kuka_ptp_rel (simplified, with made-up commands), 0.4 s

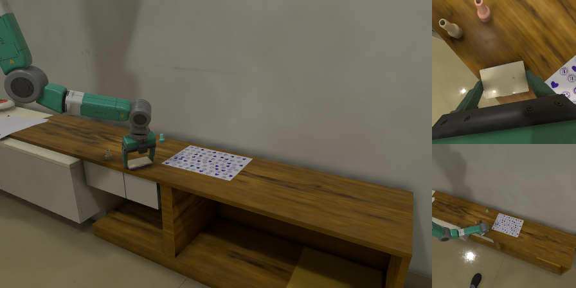R joints 34 4 14 74 18 -84 -112, 299 -219 22, 17 30 -94, 87 -49 0, 90. Torso joints 23. Base. Camera -540 -1032 552, 81 46 -38, 49 -87 0

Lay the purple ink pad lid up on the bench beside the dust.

PTP_REL {A1 -2.21, A2 -1.76, A3 -1.49, A4 10.93, A5 1.04, A6 -5.78, A7 10.80}
GRIP(82.9)
